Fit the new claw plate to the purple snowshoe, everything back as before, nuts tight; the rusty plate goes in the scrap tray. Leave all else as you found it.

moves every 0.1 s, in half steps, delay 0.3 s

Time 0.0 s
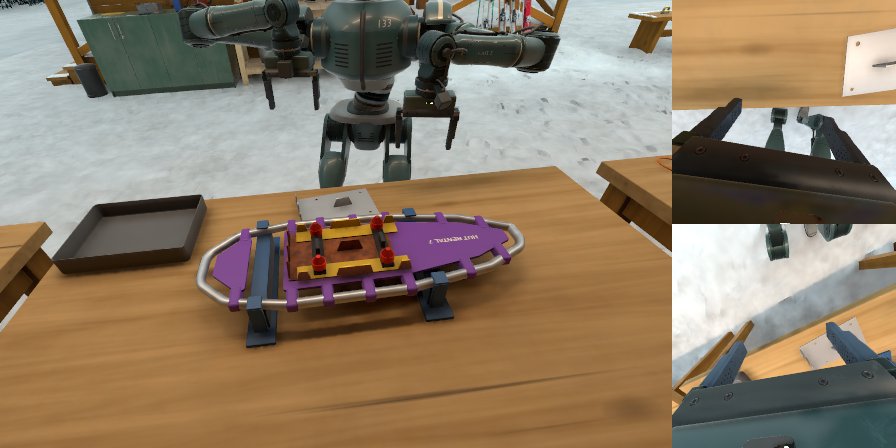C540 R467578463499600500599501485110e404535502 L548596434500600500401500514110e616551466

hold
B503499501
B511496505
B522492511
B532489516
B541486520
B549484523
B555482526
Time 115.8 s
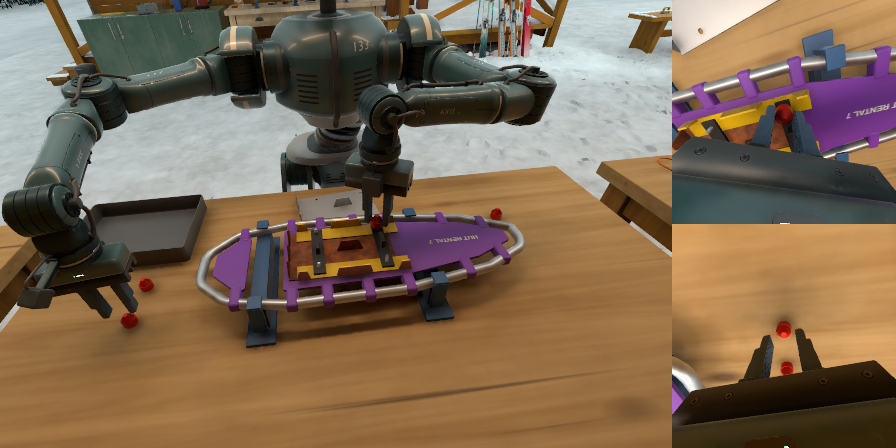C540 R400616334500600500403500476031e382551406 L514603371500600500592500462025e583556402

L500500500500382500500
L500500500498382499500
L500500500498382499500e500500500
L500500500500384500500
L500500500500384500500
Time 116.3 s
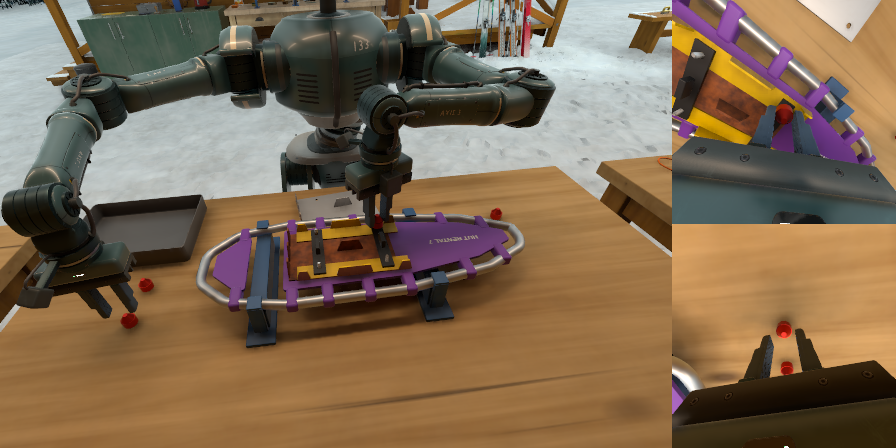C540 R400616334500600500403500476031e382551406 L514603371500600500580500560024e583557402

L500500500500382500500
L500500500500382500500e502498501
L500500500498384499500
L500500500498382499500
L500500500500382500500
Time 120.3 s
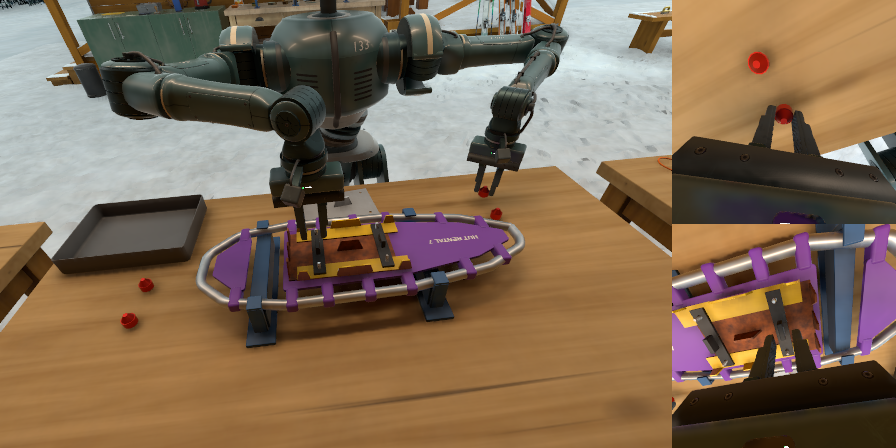C540 R485598357500600500401500489023e415540387 L587620418499600500414500551024e628552480

hold
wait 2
R500512500 L500508500
R501522498 L500516500
R501524498 L500514500
R500520500 L500508500
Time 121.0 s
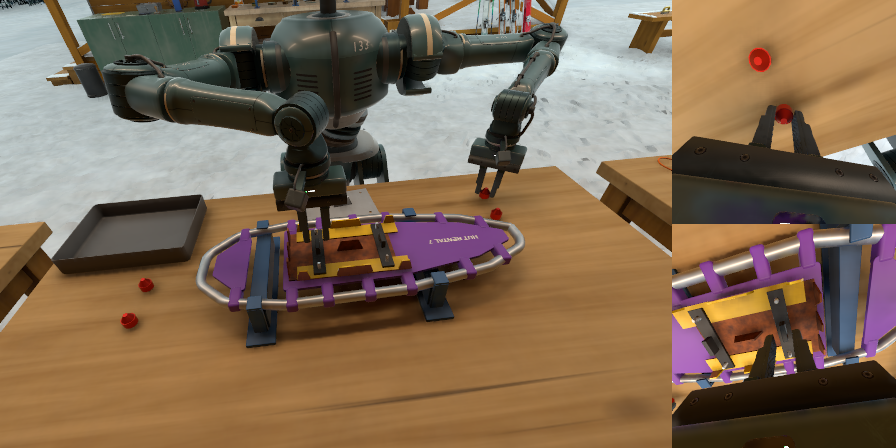C540 R485599357500600500401500489023e416541387 L588621418500600500414500551024e628552481

R500514500500502500500 L500504500
R500508500500502500476
R500504500
hold
hold
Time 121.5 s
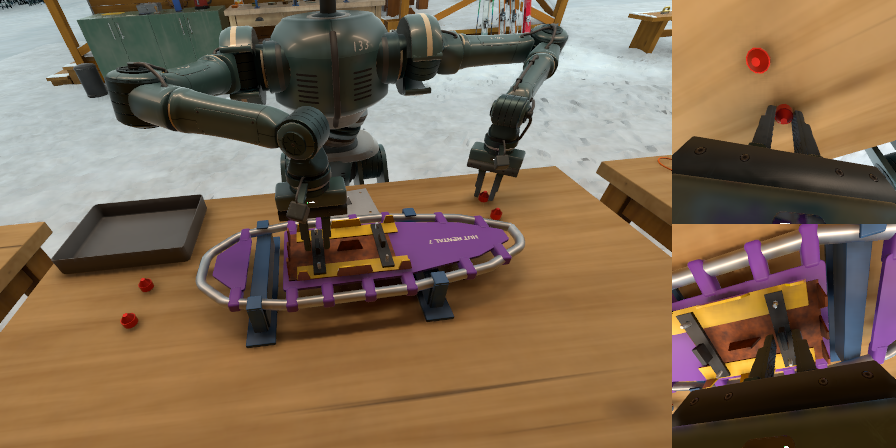C540 R485604357500600500401500490023e416543386 L588624418500600500414500551024e628552480

hold
hold
hold
hold
hold
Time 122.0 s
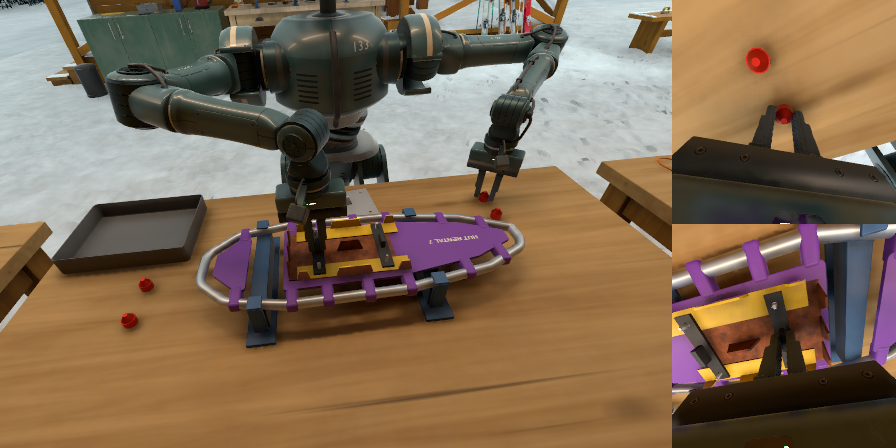C540 R485605357500600500400500490008e416544386 L588624418500600500414500551024e628552480

hold
L500500500
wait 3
L500500500500500500510
L500500500500500500508
hold
hold
R500496500 L500496500
R500482500 L500486500
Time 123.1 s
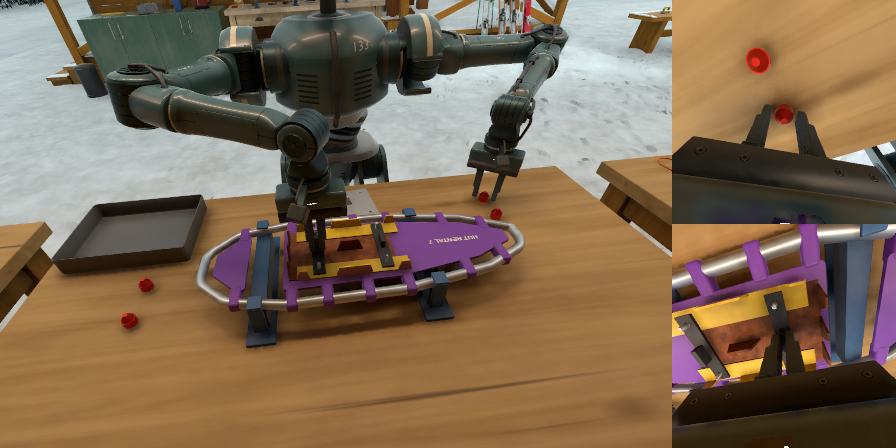C540 R485605357500600500400500490007e416544386 L588624418500600500414500551034e628552480

R500464500 L500470500
R498448499 L499452502
R487438506 L493440496501500498492
R467432525 L475436479501494498500
R440440544 L454438460500486500500
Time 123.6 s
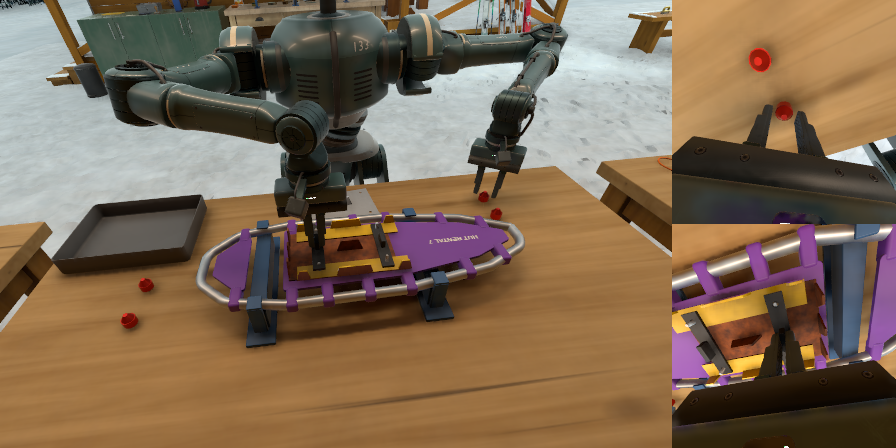C540 R485602357500600500401500490007e416542386 L588622418500600500414500551032e628552481

R419464556 L434448445500480500500
R410490566 L420460435500478500500
R405510568 L414468428500476500500e472518359
R407524567 L414476428500476500500e459512365
R410538566 L412482428500476500500e445506371
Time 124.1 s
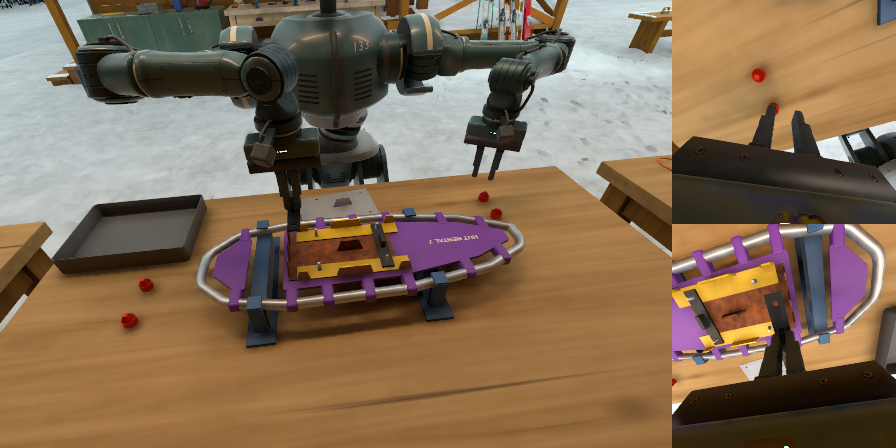C540 R473585366500600499400500490007e403535393 L578604411500600500410500543024e628555467

R413552562 L410486425500476500500
R420562559 L410488425498476499500
R428572555 L410492427498476499500
R437582545 L410494427499476502500e422472416
R451586535e466530561 L410498427499476502500e419466430
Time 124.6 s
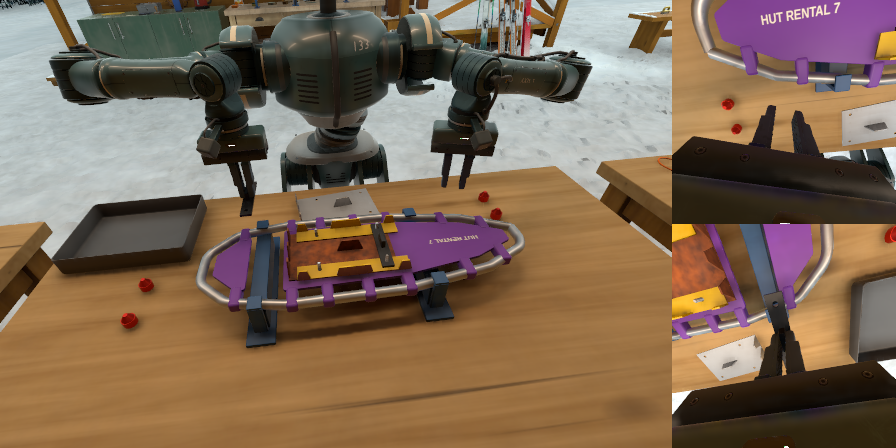C540 R450591382501600499400500490007e378541411 L556598392500600501403500524024e615558430

R469578524 L414500428497476501500
R483564513 L418504434497478501500
R492546506 L430512442498482499500
R497524501 L449514456500490500500
R500510500 L471516474499496502500
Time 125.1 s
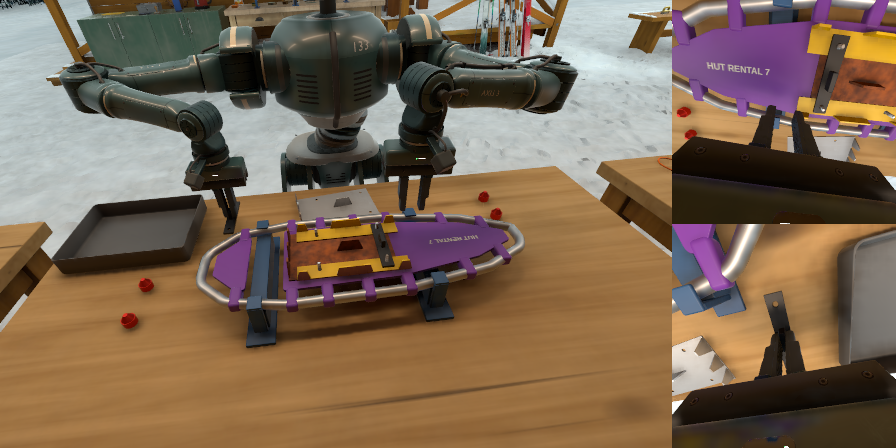C540 R433615395500600500400500490007e366551428 L528596371500600501400500498024e592553407

L485514487
hold
hold
hold
R500506500 L501512498
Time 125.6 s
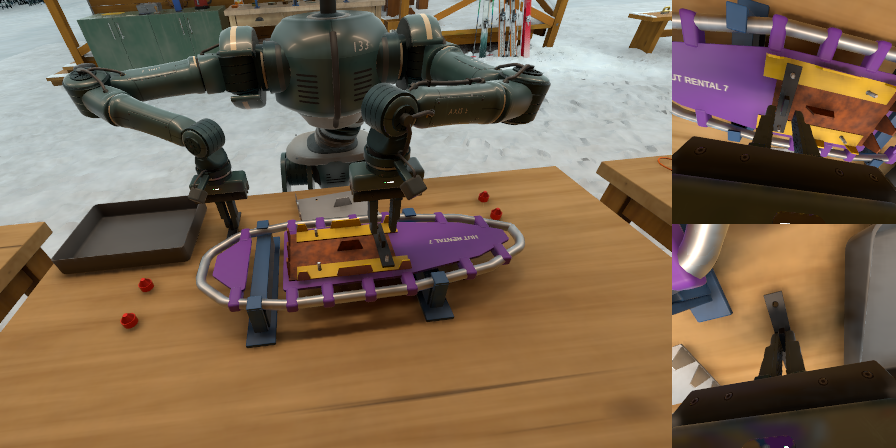C540 R432622396500600500401500490007e366553429 L516599360500600501401500489024e578555400

R500512500 L501524498
R500512500 L503526499
R500508500 L502520501
L500514500
R500502500500500500511 L500510500498500499476
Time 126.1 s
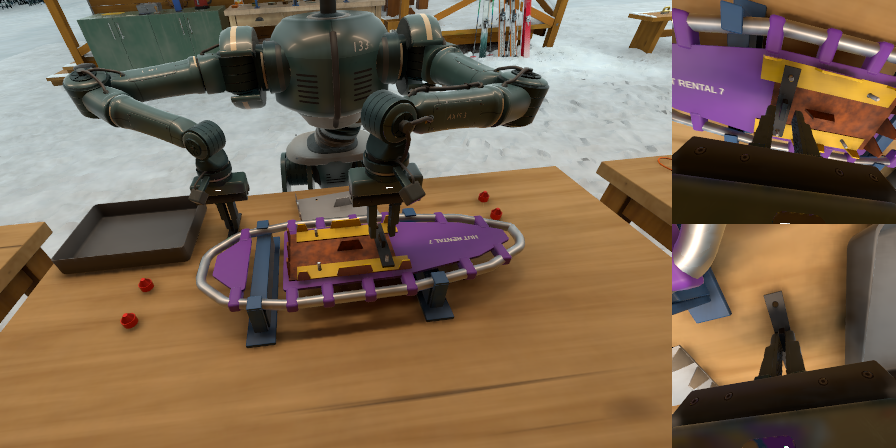C540 R432623396500600500401500490007e366553429 L516602360500600500401500489024e578556400

hold
hold
hold
hold
hold
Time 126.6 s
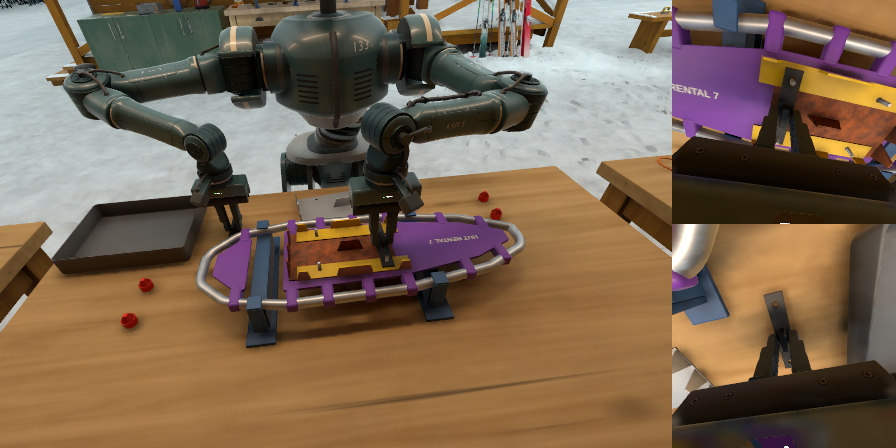C540 R432624396500600500401500490018e366554429 L516606360500600500401500489013e579558401

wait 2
R500484500 L500484500
R501466498 L500468500
R503444497500502500500 L500452500
R511428493500506500503 L506444500
R535422476502528501500 L534444507
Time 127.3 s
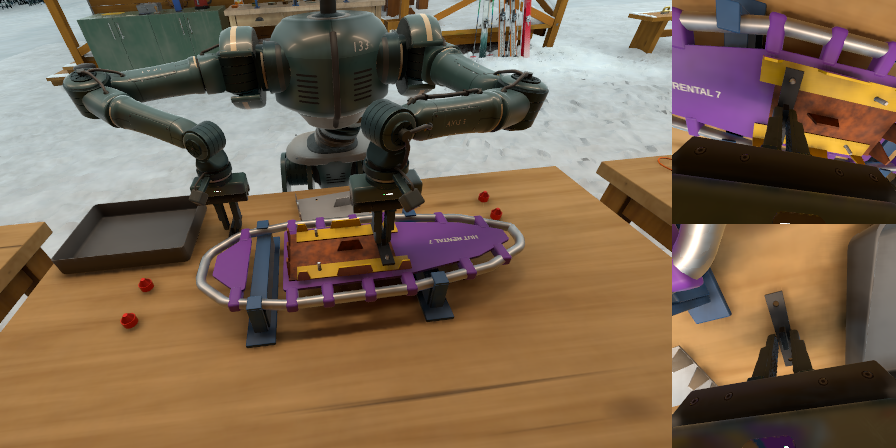C540 R432623396500600500401500490018e366553429 L516604360500600500401500489007e579557400

R561426454502550501500e546462422 L567450513e556474522
R580442440502558501500 L595464518e574474538
R588458434500560500500 L610476523e584470552
R593470431500562500500 L617488523e589484564
R595478432500562500500 L619498523e578498565
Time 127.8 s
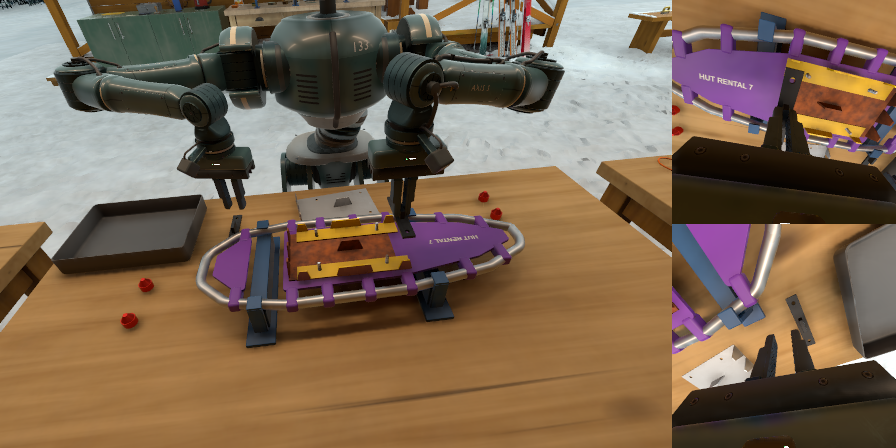C540 R442602389500600500401500516021e371547420 L526589362500600499401500489007e585550403

R596484428500562500500 L617506523
R596490428500562500500 L617514523
R596496428498562499500 L615526522502500501500
R595500427498562499500 L613534521
R595506427500560500500 L607548520
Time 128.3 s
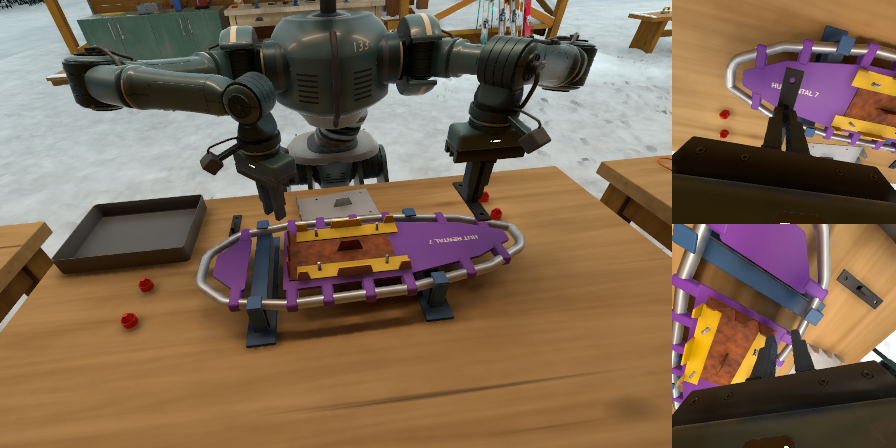C540 R468595369500600501428499569021e395539396 L559588368500600499401500489007e608548420

R592510429500558500500 L600560517
R579514437498550499500 L585578517
R562518451498538499500 L567588513
R538520466498520499500 L544584508
R519520481 L526576504
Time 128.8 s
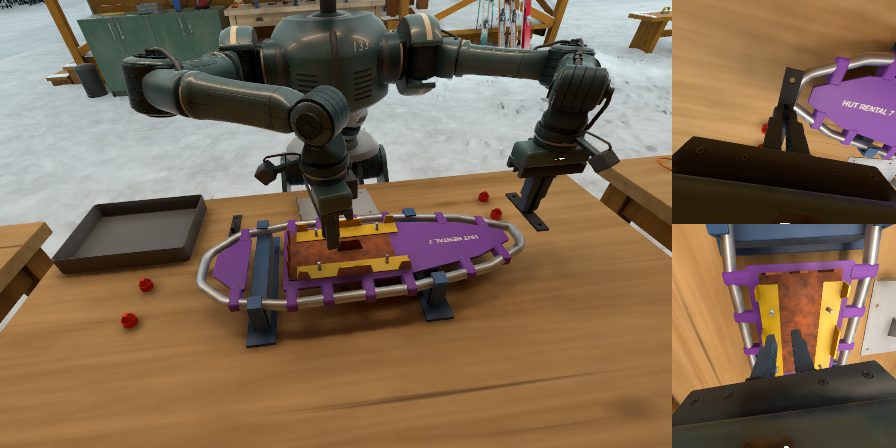C540 R494596349500600501476499597021e425539385 L589601374500600500401500489007e621554439

R505512491 L510554501
R501504498498500499500 L502534501
L500516500
hold
hold
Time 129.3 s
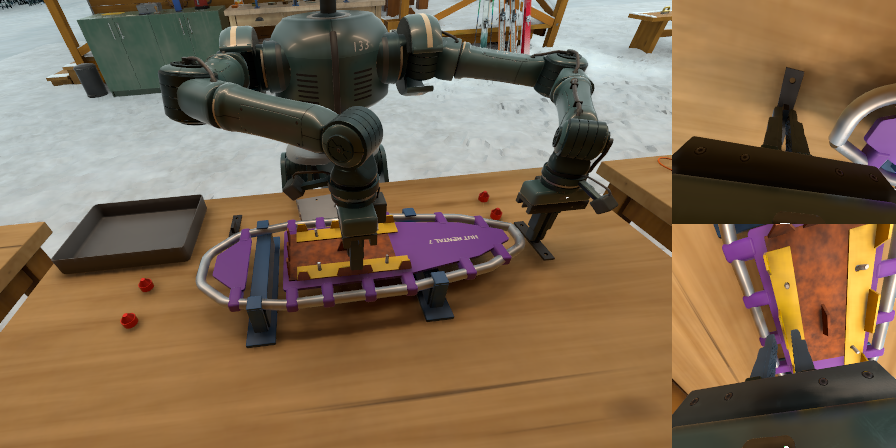C540 R502600343500600500489500599021e439542384 L598621375500600500401500489007e623559446

R500512500 L498506499
R500524500 L500512500
R500526500 L500514500
R500520500 L500508500
R500514500 L500504500
